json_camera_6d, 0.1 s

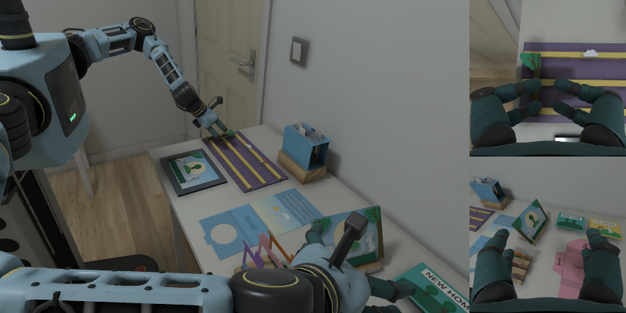R 162 154 392, 61 11 78, 68 42 -60, 112, tips 19 -66 131, 19 66 131, -19 66 131, -19 -66 131. L -53 -90 1091, 51 52 68, 46 51 -73, 14, tips 19 15 109, 19 -15 109, -19 -16 109, -19 15 109. Base. Camera 565, 3 -83 -56
{"right": {"position": [0.162, 0.154, 0.392], "rotation": [0.395, -0.901, -0.182, 0.685, 0.420, -0.595], "gripper": 0.112, "thumb": [0.019, -0.066, 0.131], "index": [0.019, 0.066, 0.131], "middle": [-0.019, 0.066, 0.131], "ring": [-0.019, -0.066, 0.131]}, "left": {"position": [-0.053, -0.090, 1.091], "rotation": [0.728, -0.686, -0.018, 0.459, 0.507, -0.730], "gripper": 0.014, "thumb": [0.019, 0.015, 0.109], "index": [0.019, -0.015, 0.109], "middle": [-0.019, -0.016, 0.109], "ring": [-0.019, 0.015, 0.109]}, "base": [0.000, 0.000, 0.000]}

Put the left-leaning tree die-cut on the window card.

{"right": {"position": [0.162, 0.154, 0.392], "rotation": [0.395, -0.900, -0.182, 0.685, 0.421, -0.595], "gripper": 0.112, "thumb": [0.019, -0.066, 0.131], "index": [0.019, 0.066, 0.131], "middle": [-0.019, 0.066, 0.131], "ring": [-0.019, -0.066, 0.131]}, "left": {"position": [-0.024, -0.103, 1.126], "rotation": [0.725, -0.689, -0.022, 0.459, 0.506, -0.730], "gripper": 0.014, "thumb": [0.019, 0.015, 0.109], "index": [0.019, -0.016, 0.109], "middle": [-0.019, -0.016, 0.110], "ring": [-0.019, 0.015, 0.110]}, "base": [0.000, 0.000, 0.000]}
